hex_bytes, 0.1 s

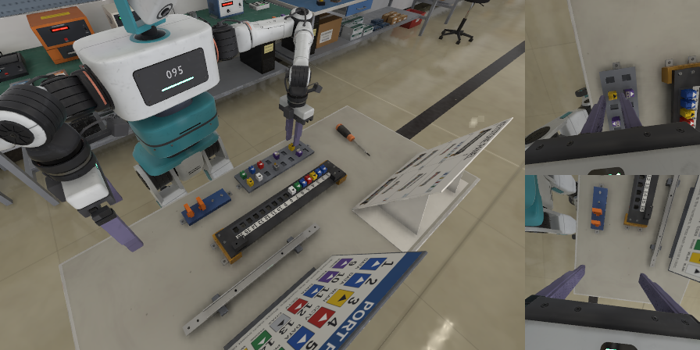R -298 431 247, 0 100 0, 61 0 -79, 128. L 110 617 707, 0 100 0, 61 0 -79, 32. Base. Camera 679, -1 76 65, 100 1 0

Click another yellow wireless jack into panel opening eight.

8008008008008008000007F780B8768007FF81DC01800800800
